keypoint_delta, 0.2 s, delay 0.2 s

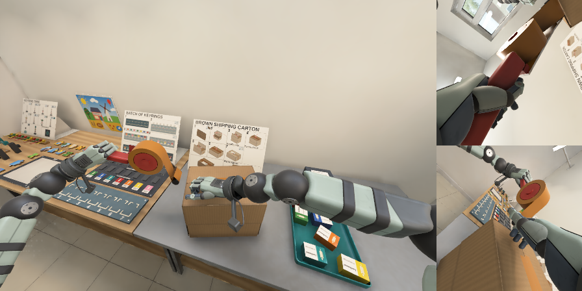R -47 396 303, -32 93 18, -82 -37 45, 0, tips 54 80 67, 19 68 88, 4 71 93, -11 66 89. L -352 270 433, 33 -5 94, -78 54 31, 0, tips 49 -53 86, 17 -30 91, 3 -21 66, -7 -17 63. Base. Head 17 32. Camera 587, 0 53 85, 100 0 0

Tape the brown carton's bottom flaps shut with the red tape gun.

R585493522514504488512507486t500500500i500500500m500500500r500500500 L499499499500501501500501501t494489494i500502498m501501494r501501495 B500500500
